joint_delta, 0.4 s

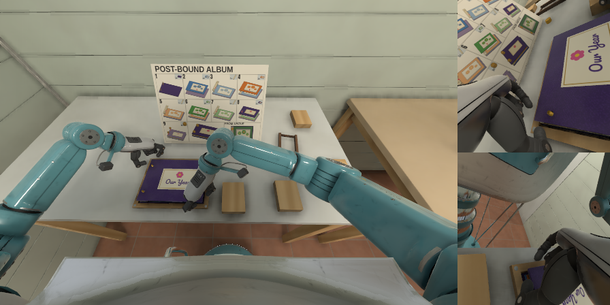R joints 57 6 -73 91 83 -79 -58, 301 90 866, -4 2 -100, -68 73 4, 24, tips 16 19 107, 18 72 108, 7 45 63. L joints 21 48 -15 105 67 -72 -26, 457 295 865, -4 2 -100, -68 73 5, 25, tips 16 -20 107, 17 -73 108, 6 -45 64. Torso joints 317. Base. Head 0 54. Camera 138 0 1362, 58 0 -81, 0 -100 0

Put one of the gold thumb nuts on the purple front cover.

R538503531558529460565505t499497500i498505500m500499511 L550526515533537440540504t499503500i499496500m500502509 B500500500
